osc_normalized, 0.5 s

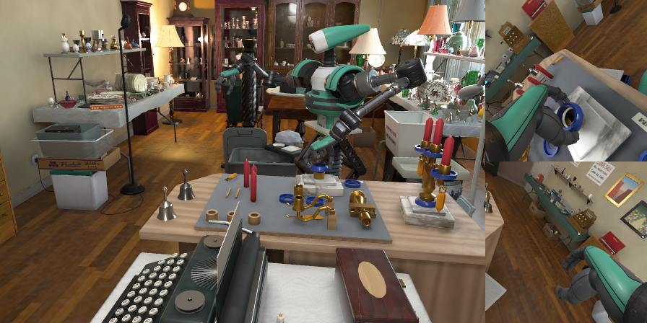R 501 -232 322, 26 5 -96, 95 17 26, 40, tips 15 19 124, 24 74 125, 6 74 126, -10 40 65, -21 39 60. L 284 468 116, -1 2 -100, -83 56 2, 60, tips 15 -7 124, 23 -82 125, 6 -83 125, -10 -42 56, -22 -41 51. Base. Camera 976 1735 609, -27 -91 -32, -96 28 0

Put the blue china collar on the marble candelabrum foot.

[0.000, 0.000, 0.000, 0.000, 0.000, 0.000, 0.16, 0.000, 0.000, 0.000, 0.000, 0.000, 0.000, 0.000, 0.000, 0.000, 0.000, 0.000, 0.000, 0.000, 0.000, 0.000, -0.005, 0.004, -0.076, -0.002, -0.006, 0.000, 0.05, 0.000, 0.000, 0.000, 0.000, 0.000, 0.000, 0.000, 0.000, 0.000, 0.000, 0.000, 0.000, 0.000, 0.000, 0.000, 0.000, 0.000, 0.000]
